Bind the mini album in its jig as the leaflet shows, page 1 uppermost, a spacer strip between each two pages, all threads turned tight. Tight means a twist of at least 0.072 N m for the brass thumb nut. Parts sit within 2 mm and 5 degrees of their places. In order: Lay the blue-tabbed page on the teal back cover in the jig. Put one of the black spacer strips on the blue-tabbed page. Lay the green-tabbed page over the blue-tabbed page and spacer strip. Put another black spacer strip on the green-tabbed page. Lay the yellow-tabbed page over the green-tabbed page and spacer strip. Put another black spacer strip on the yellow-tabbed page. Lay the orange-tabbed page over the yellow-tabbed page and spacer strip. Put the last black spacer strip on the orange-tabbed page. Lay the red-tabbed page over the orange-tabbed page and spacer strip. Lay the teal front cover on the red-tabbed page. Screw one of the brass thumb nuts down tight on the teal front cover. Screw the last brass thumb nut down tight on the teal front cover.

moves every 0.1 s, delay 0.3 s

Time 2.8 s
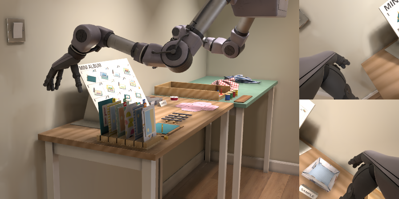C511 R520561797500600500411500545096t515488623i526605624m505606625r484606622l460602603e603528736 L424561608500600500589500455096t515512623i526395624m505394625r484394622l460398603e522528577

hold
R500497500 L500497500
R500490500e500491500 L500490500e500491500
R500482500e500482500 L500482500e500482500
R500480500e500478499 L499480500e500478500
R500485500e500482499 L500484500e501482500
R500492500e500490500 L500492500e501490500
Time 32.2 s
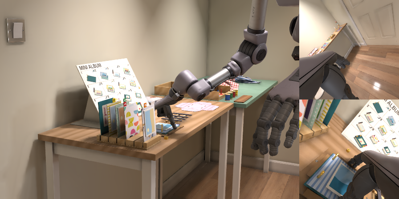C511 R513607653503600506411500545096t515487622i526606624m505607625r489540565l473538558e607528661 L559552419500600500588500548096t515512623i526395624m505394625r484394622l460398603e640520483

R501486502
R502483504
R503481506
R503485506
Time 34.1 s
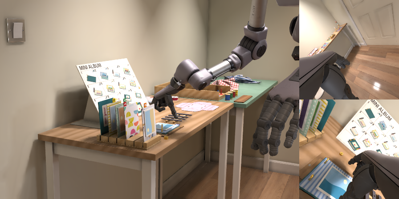C511 R514596656503600506411500545073t515487623i526605624m505546587r489540566l473538559e609524669 L559552419500600500588500548096t515512623i526395624m505394625r484394622l460398603e640520483

Rm500500499
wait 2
R500500503499495497500t500508502i499495501
R501499507498487495500t500511502i499491501
R501499513495476491500t500514502i499489501
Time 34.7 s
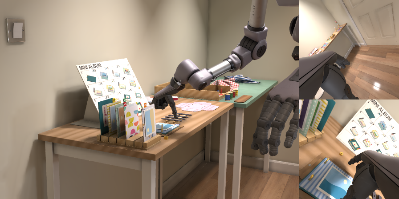C511 R514596656503600506411500545072t515487623i526605624m505543574r489540566l473538559e609524669 L559552419500600500588500548096t515512623i526395624m505394625r484394622l460398603e640520483

R502499518493466488500t500512498i499489500
R502498521492462489500t500511493i499490495
R504498521491461490500t500510490i499489491
R505499521491464493500t500509487i499490487
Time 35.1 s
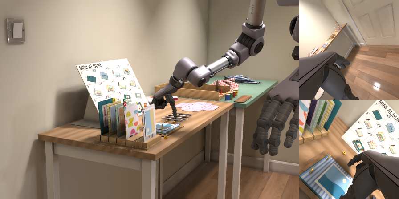C511 R515596658510599503404508527057t515497625i525596626m505543574r489540566l473538559e607519678 L559552419500600500588500548096t515512623i526395624m505394625r484394622l460398603e640520483

R505499520492469496500t500509489i499490488
R506500519493474499500t500510493i499491492
R506501518494477502500t500511497i499490497
R507501518495480503500t500504499i500498499
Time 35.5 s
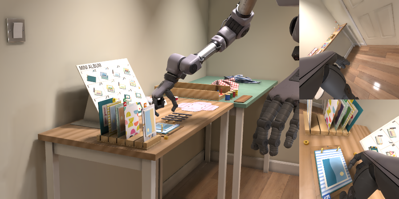C511 R517596667522597501407522472036t515512615i524582617m505543574r489540566l473538559e595501696 L559552419500600500588500548096t515512623i526395624m505394625r484394622l460398603e640520483

R507502518495482504500t500505499i500499499m500500498r500500499l500500499
R507503517496484507500t500498500i500499500m500500499r500500501l500499500
R508503516497486509500t500501501i500496501m500500501r500500501
R509504514498489509500t500501501m500500501r500500501l500500501
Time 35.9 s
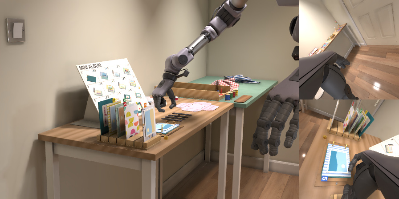C511 R520596675521598500422517440019t515523608i523571610m505543574r489540566l473538559e587490702 L559552419500600500588500548096t515512623i526395624m505394625r484394622l460398603e640520483

R507504512499491509500t500503500i500496500
R505504509500494508500t500500499i500498499r500500499
R503502506501497505500t501503499i500496498m500500498r500500498l500500498
R502501502500499503500t500501500i500499500m500500499r500500499l500499500
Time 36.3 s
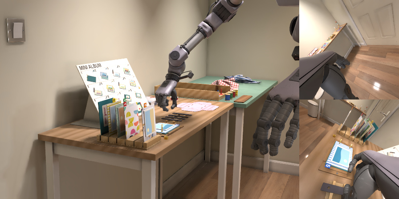C511 R523598682509600499434505425018t515523609i523569610m505543574r489540567l473537559e584486703 L559552419500600500588500548096t515512623i526395624m505394625r484394622l460398603e640520483

R501500501500500501500t500500501i500499500l500499500
R500500500t500502499i500497499m500500499r500500499l500500499
Rt500501500i500501500m500500501r500500501l500501500
Rt500501500
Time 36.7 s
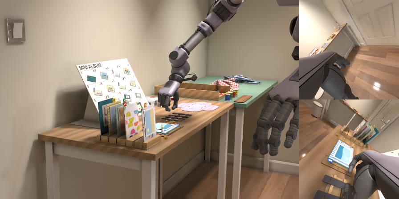C511 R524599685500600500439500421013t516526608i523565609m505544573r489540565l473538559e584485704 L559552419500600500588500548096t515512623i526395624m505394625r484394622l460398603e640520483

R500501500l500500501
R500505500i500501501
R501510500
R501517499
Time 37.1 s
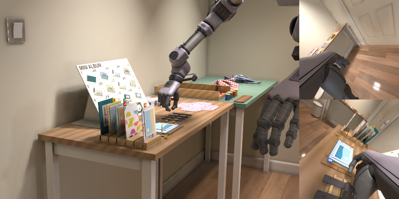C511 R524599685500600500438500421013t516527608i523565609m505543574r489540566l473538559e584485704 L559552419500600500588500548096t515512623i526395624m505394625r484394622l460398603e640520483

R501520500
R501519499
R500514500
R500509500
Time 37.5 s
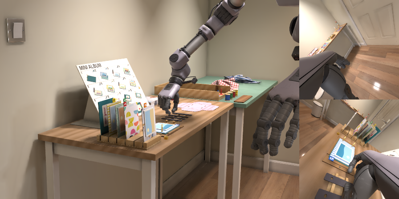C511 R524603685500600500438500421013t516527608i523566610m505544574r489540566l473538559e586491701 L559552419500600500588500548096t515512623i526395624m505394625r484394622l460398603e640520483

R500505500t500502500i500498500
Rt500505500i500495500
hold
Ri500495500
